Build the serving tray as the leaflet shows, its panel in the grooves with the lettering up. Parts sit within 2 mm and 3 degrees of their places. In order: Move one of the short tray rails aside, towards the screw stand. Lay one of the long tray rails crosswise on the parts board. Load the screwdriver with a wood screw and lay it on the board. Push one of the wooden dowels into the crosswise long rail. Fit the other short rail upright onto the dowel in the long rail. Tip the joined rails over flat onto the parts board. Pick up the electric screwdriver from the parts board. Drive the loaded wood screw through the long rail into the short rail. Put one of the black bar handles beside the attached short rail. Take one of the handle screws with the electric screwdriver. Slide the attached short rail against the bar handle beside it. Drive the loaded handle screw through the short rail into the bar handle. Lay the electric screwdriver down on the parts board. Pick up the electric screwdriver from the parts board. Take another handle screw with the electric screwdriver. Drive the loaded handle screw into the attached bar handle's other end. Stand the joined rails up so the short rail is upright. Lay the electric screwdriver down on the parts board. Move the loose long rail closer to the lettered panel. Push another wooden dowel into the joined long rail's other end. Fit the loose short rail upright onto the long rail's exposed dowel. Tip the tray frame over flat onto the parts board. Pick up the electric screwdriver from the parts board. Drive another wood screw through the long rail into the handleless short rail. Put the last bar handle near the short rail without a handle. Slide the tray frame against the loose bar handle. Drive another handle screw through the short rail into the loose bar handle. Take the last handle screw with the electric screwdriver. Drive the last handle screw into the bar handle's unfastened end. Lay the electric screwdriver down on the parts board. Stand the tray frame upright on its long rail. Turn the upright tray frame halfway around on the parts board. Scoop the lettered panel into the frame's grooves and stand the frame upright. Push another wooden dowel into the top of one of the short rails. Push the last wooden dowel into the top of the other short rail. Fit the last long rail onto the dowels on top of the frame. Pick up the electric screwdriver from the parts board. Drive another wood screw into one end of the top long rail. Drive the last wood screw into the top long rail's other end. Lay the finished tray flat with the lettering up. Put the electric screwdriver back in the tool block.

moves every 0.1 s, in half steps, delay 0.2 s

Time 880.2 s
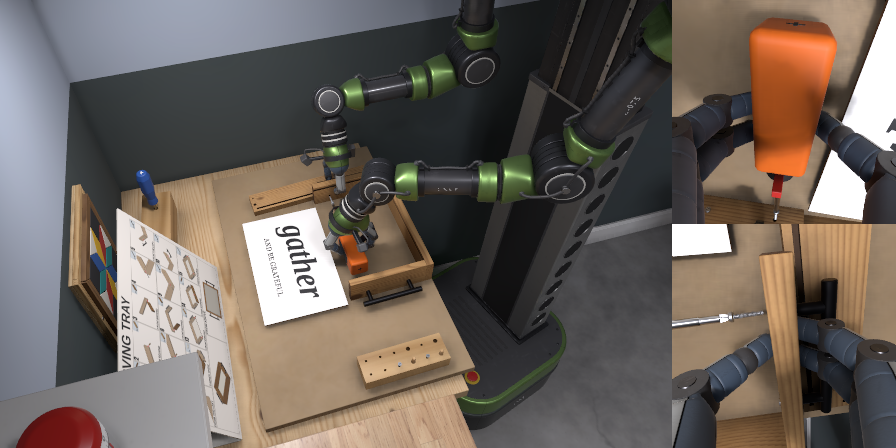C550 R489758501497600508471491595009t500487644i512513645m488513646e569687532 L499759454506599514404510472035t500528645i512475645m488475645e596684440

L503498503
hold
hold
hold
hold
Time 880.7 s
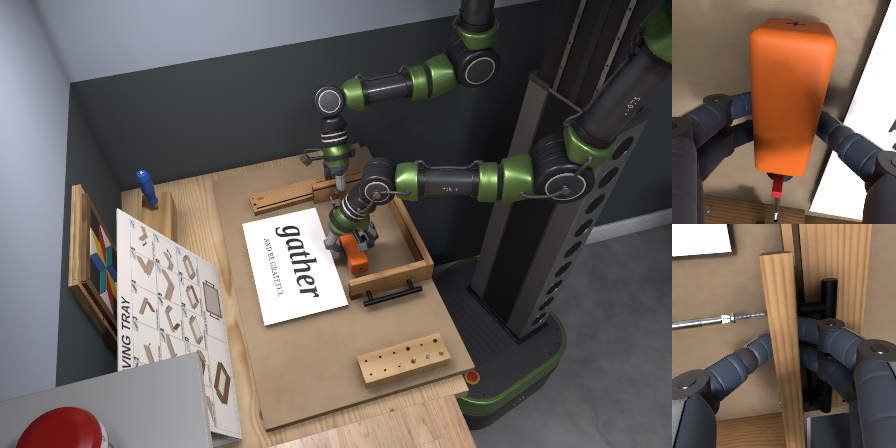C550 R489758501497600508471491595009t500487644i512513645m488513646e569687532 L499759454506599514404510472035t500528645i512475645m488475645e596684440

hold
hold
hold
L501496502
L499496504
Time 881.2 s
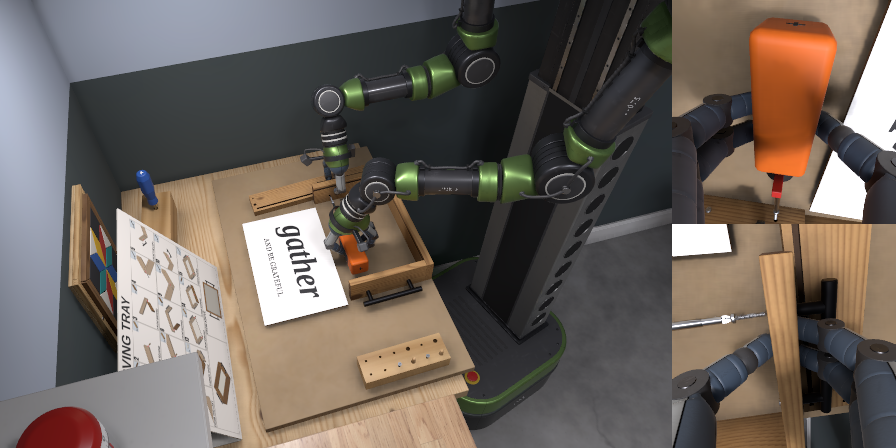C550 R489758501497600508471491595009t500487644i512513645m488513646e569687532 L499759454506599514404510472035t500528645i512475645m488475645e596684440

L498496507
L499498509
L497498510
L498498511
L498496511
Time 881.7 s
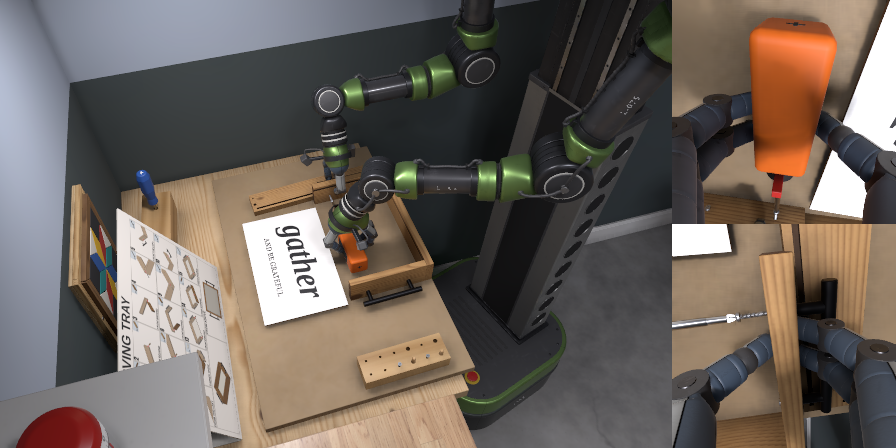C550 R489758501497600508471491595009t500487644i512513645m488513646e569687532 L498759456506599514404510472035t500528645i512475645m488475645e595684440

L498496511
L498496511i500528489m500529488
L498496511
L498496513
L498496513
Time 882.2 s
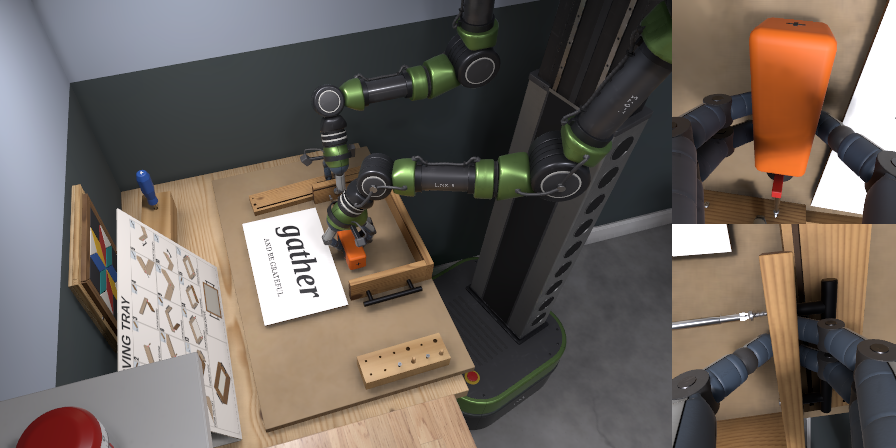C550 R489758501497600508471491595009t500487644i512513645m488513646e569687532 L497759458506599514404510472035t500528645i512475645m488475645e594684441

L496496514
L496498514
L502496499
hold
hold
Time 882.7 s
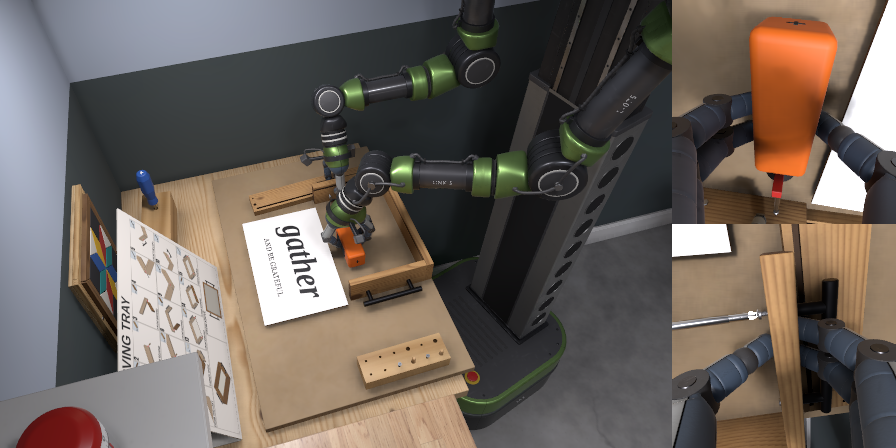C550 R489758501497600508471491595009t500487644i512513645m488513646e569687532 L497759459506599514404510472035t500528645i512475645m488475645e593684442

hold
hold
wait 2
L499498504
L498498507
L497498510
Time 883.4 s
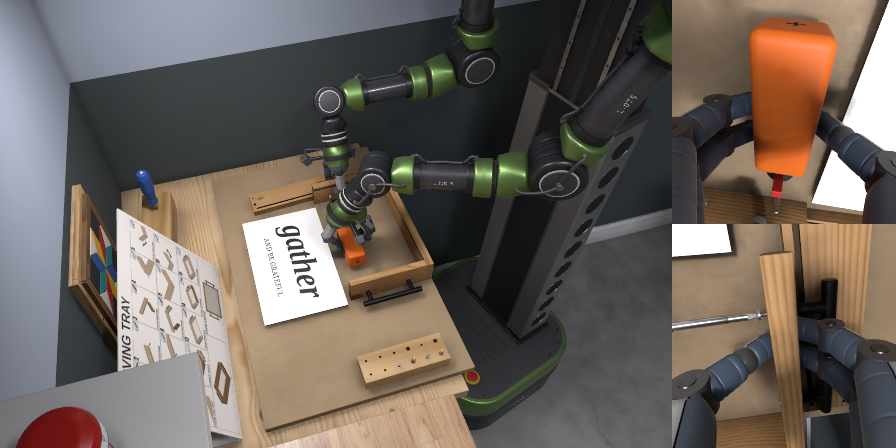C550 R489758501497600508471491595009t500487644i512513645m488513646e569687532 L497759459506599514404510472035t500528645i512475645m488475645e594684441

L498496511
hold
L499496509
hold
hold
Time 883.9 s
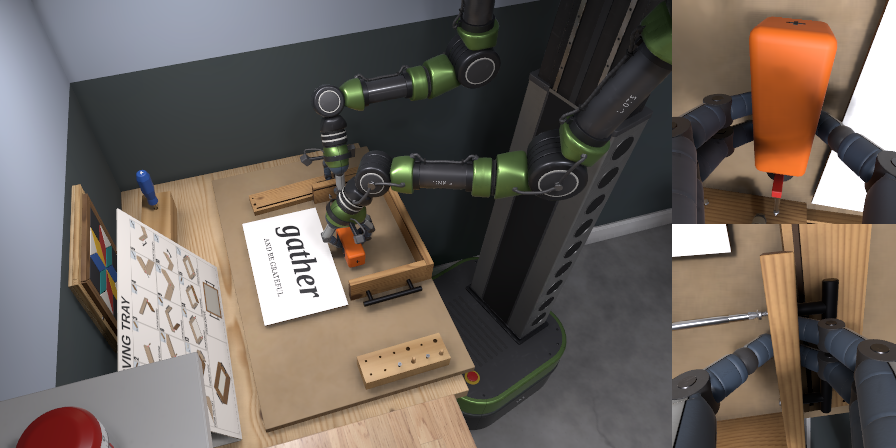C550 R489758501497600508471491595009t500487644i512513645m488513646e569687532 L497759459506599514404510472035t500528645i512475645m488475645e593684442

hold
L497498510
hold
hold
L499496509
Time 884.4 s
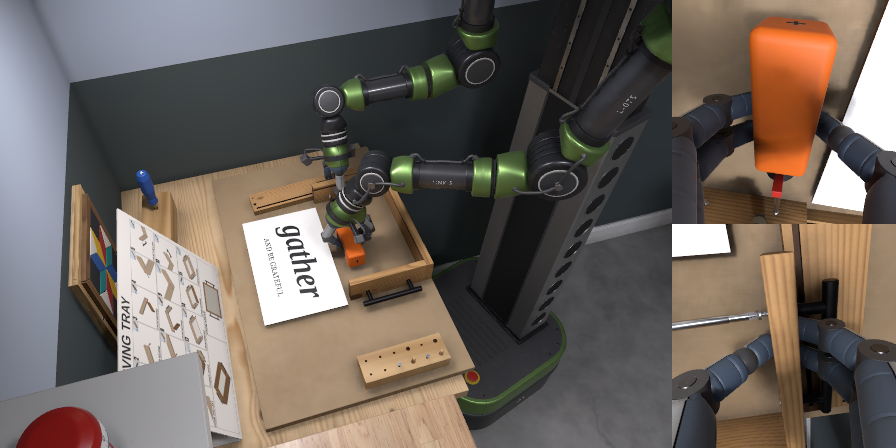C550 R489758501497600508472491595009t500487644i512513645m488513646e569687532 L497759459507599514404510472035t500528645i512475645m488475645e593684442

hold
hold
hold
hold
L497496510
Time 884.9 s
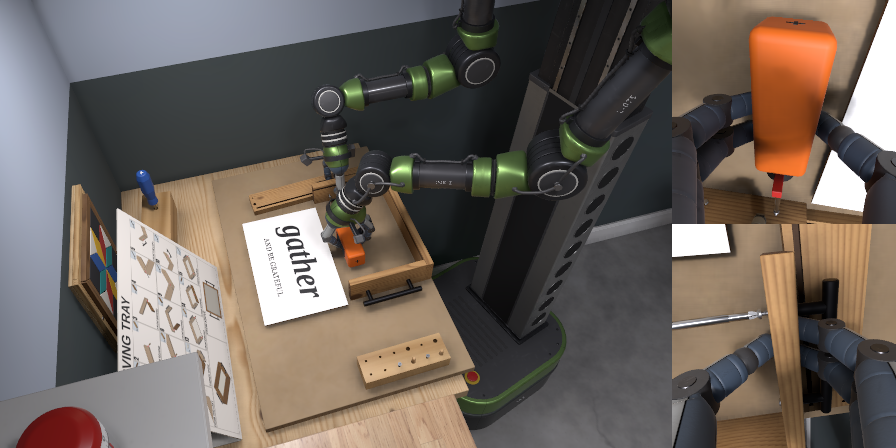C550 R489758502497600508472491595009t500487644i512513645m488513646e569687532 L497759459506599514404510472035t500528645i512475645m488475645e593684442

hold
hold
hold
hold
L499496509
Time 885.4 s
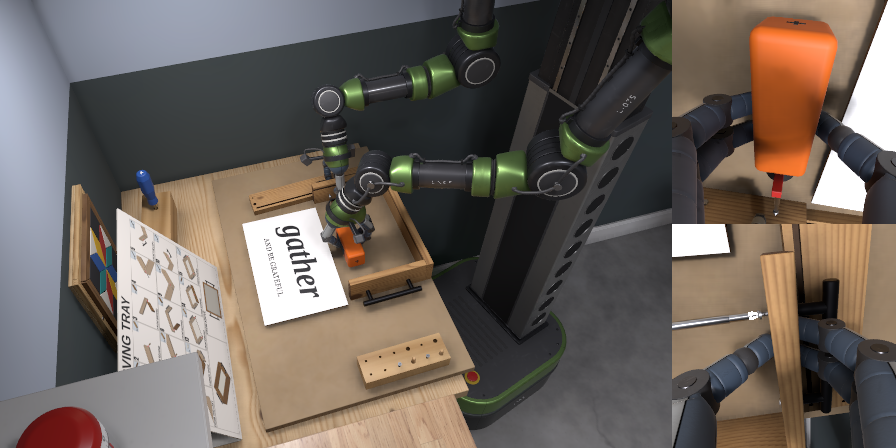C550 R489758502497600508472491595009t500487644i512513645m488513646e569687532 L497759459507599514404510472035t500528645i512475645m488475645e593684442

hold
hold
L499498509
Rt500530484i500470483m500468481
hold
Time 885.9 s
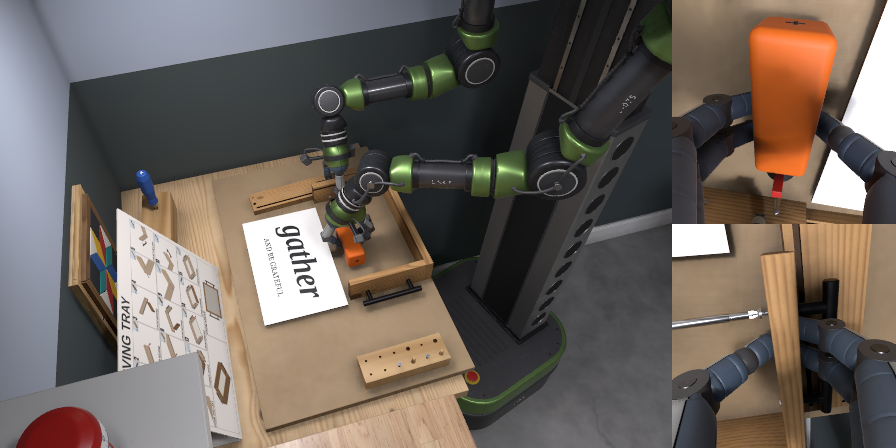C550 R489758502497600508472491595009t500487644i512513645m488513646e569687532 L497759459507599514404510472035t500528645i512475645m488475645e593684442

hold
hold
hold
hold
hold
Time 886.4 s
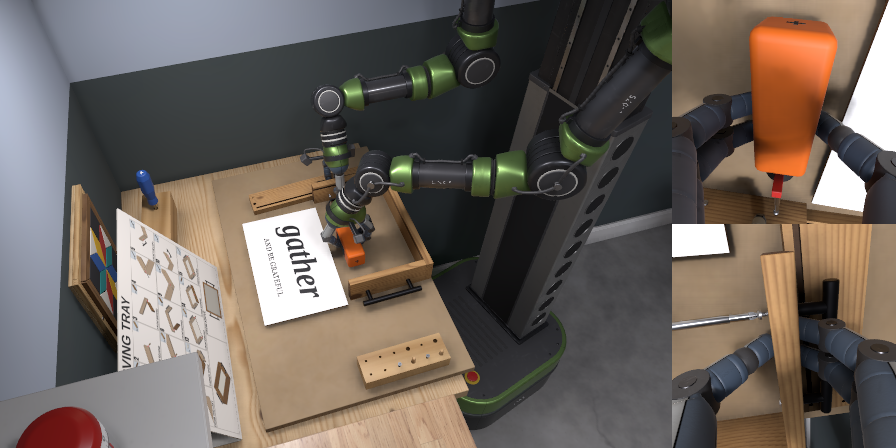C550 R489758502497600508472491595009t500487644i512513645m488513646e569687532 L497759459507599514404510472035t500528645i512475645m488475645e593684442

hold
hold
L499496509
hold
hold
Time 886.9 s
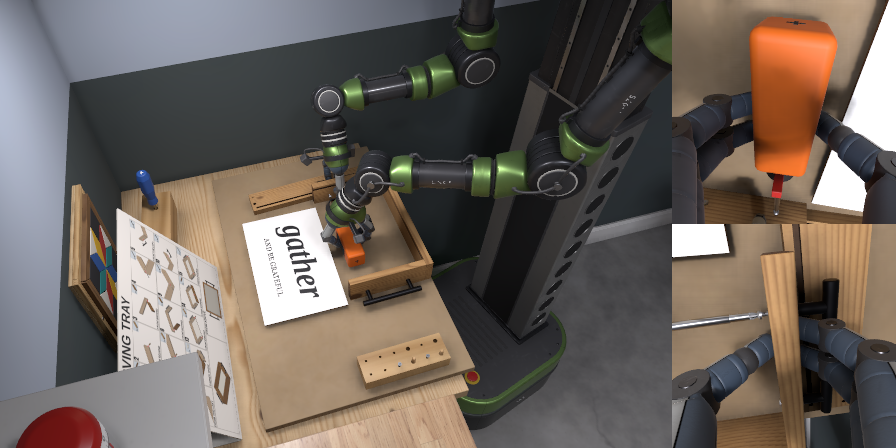C550 R489758502497600508472491595009t500487644i512513645m488513646e569687532 L497759459507599514404510472035t500528645i512475645m488475645e593684442

hold
hold
L497496510
hold
L499496509
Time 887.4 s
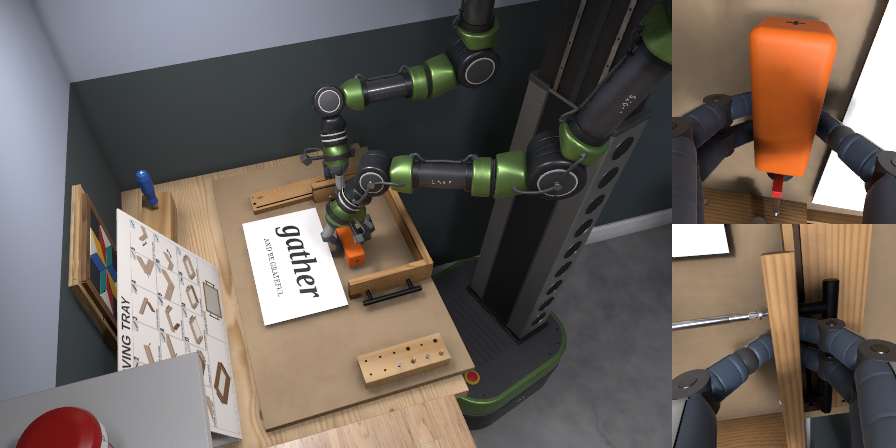C550 R489758502497600508472491595009t500487644i512513645m488513646e569687532 L497759459507599514404510472035t500528645i512475645m488475645e593684442

L499496509
hold
hold
hold
hold
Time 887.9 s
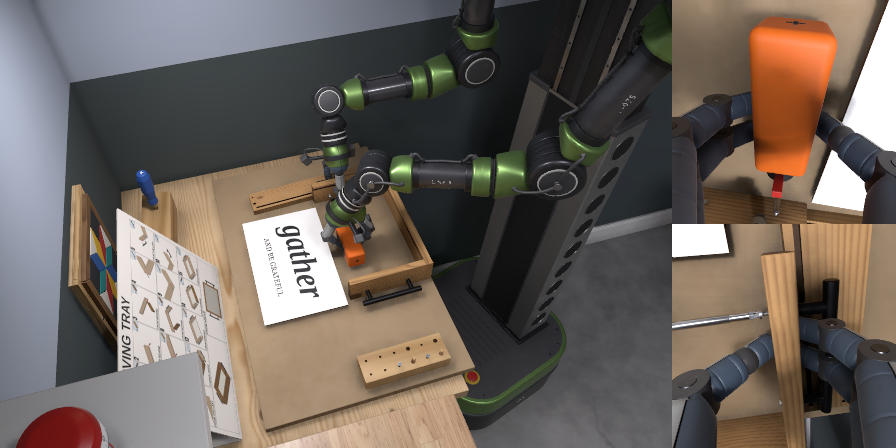C550 R489758502497600508472491595009t500487644i512513645m488513646e569687532 L497759460507599514404510472035t500528645i512475645m488475645e593684442

hold
hold
hold
hold
hold
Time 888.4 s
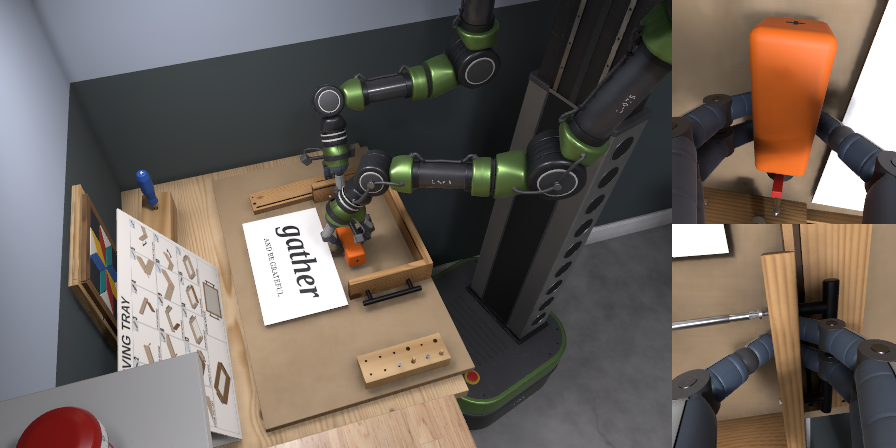C550 R489758502497600508472491595009t500487644i512513645m488513646e569687532 L497759460507599514404510472035t500528645i512475645m488475645e593684442

hold
hold
hold
hold
hold
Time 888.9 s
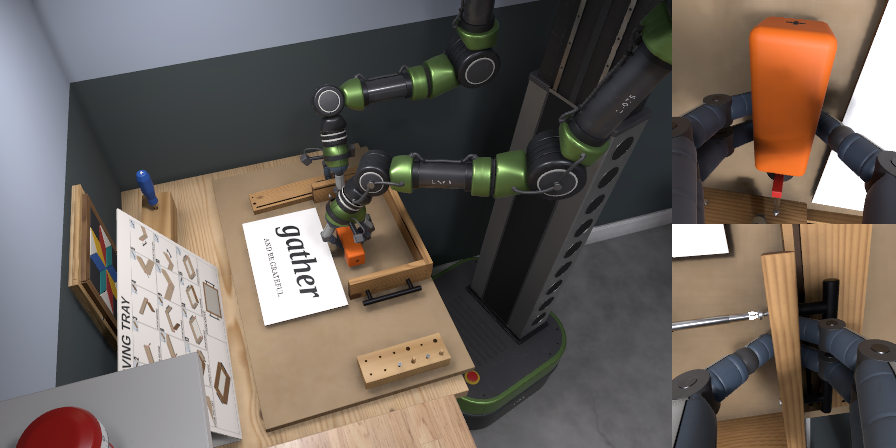C550 R489758502497600508472491595009t500487644i512513645m488513646e569687532 L497759460507599514404510472035t500528645i512475645m488475645e593684442

hold
hold
hold
hold
hold
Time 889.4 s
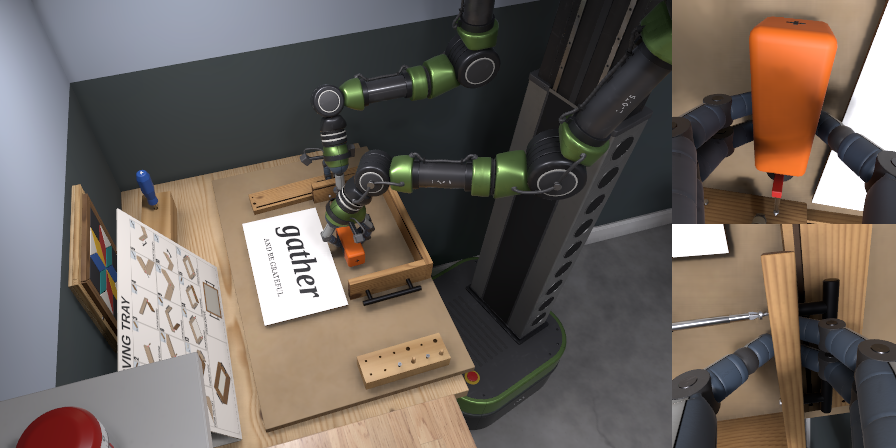C550 R489758502497600508472491595009t500487644i512513645m488513646e569687532 L497759460507599514404510472035t500528645i512475645m488475645e593684442

L500496506
L501496502
L500498500
L499498498
hold
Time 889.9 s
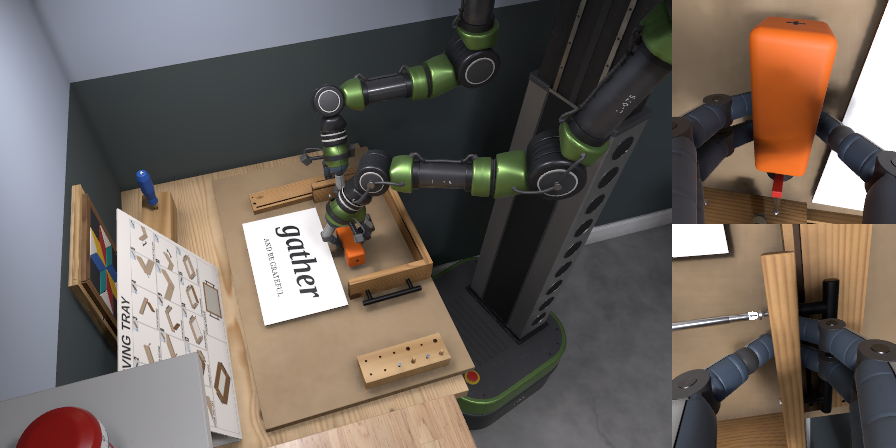C550 R489758502497600508472491595009t500487644i512513645m488513646e569687532 L497759459506599514404510472035t500528645i512475645m488475645e593684442

hold
R506504498
hold
R506506498
hold
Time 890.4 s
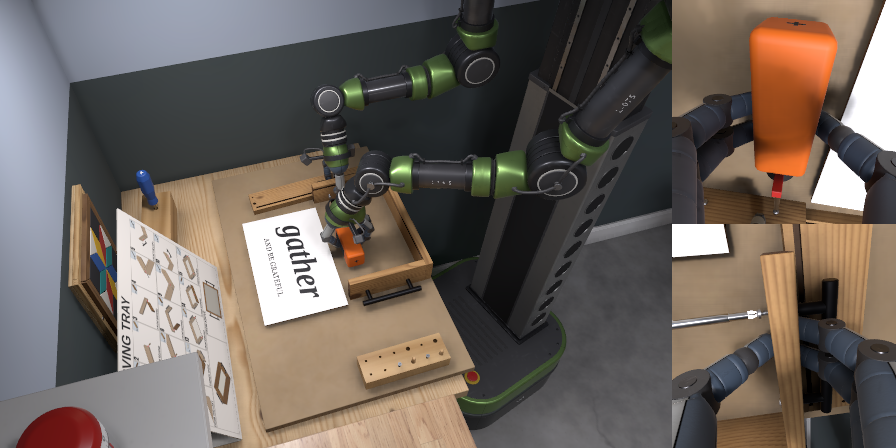C550 R489758502497600508472491595009t500487644i512513645m488513646e569687532 L497759459506599514404510473035t500528645i512475645m488475645e593684441

L501498502
L499498504
L498498507
hold
hold
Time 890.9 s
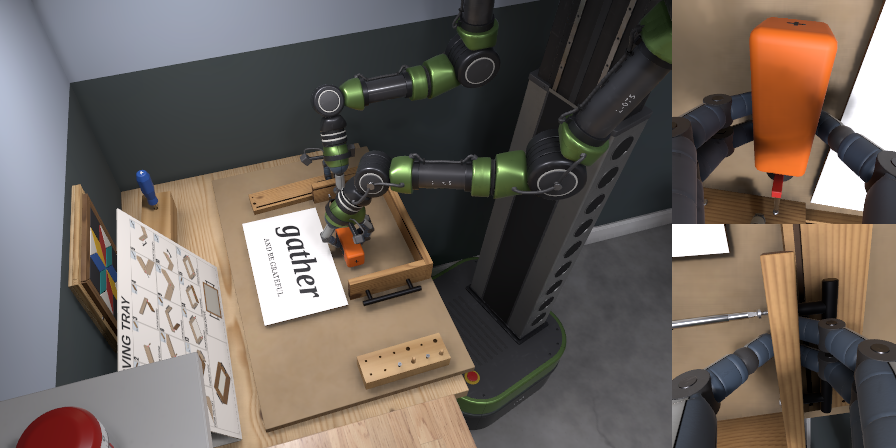C550 R489758502497600508472491595009t500487644i512513645m488513646e569687532 L497759459506599514404510473035t500528645i512475645m488475645e593684442

L501496508
L499496509
hold
hold
hold
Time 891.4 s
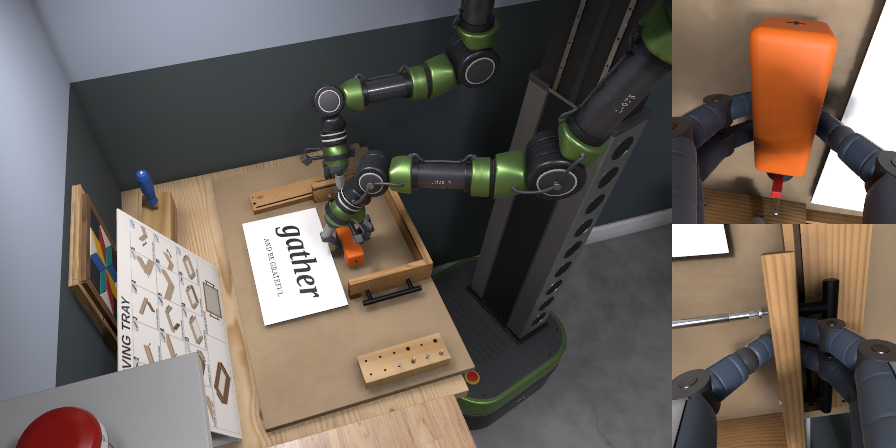C550 R489758502497600508472491595009t500487644i512513645m488513646e569687532 L497760459507599514404510472035t500528645i512475645m488475645e593684442

hold
L499496509
Rt500529485m500467480
hold
hold
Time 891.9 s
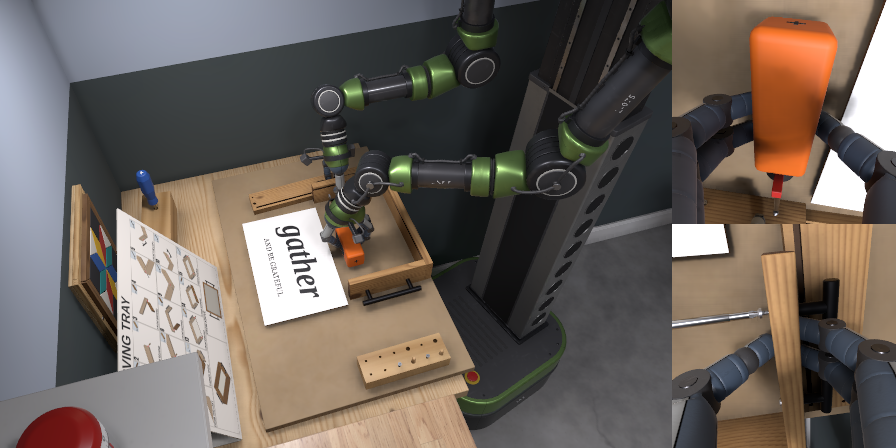C550 R489758502497600508472491595009t500487644i512513646m488513646e569687532 L497760459507599514404510472035t500528645i512475645m488475645e593683442

hold
hold
hold
hold
L497496510
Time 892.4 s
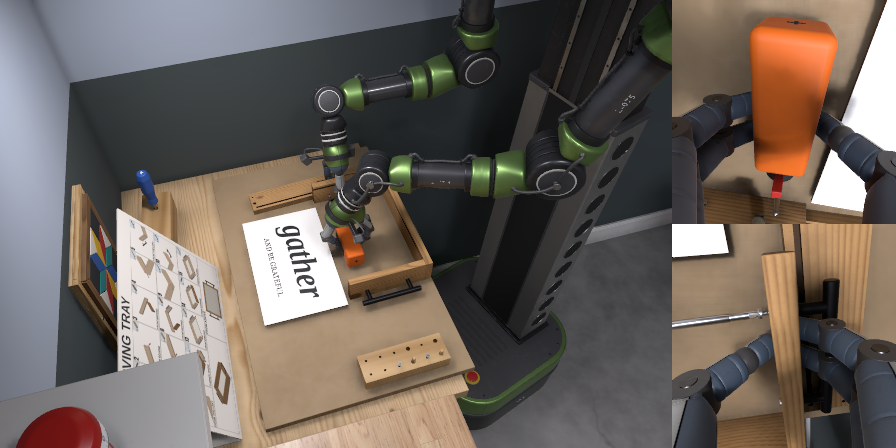C550 R489758502497600508472491595009t500487644i512513646m488513646e569687532 L497760459507599514404510472035t500528645i512475645m488475645e593684442

hold
hold
L499496509
hold
hold
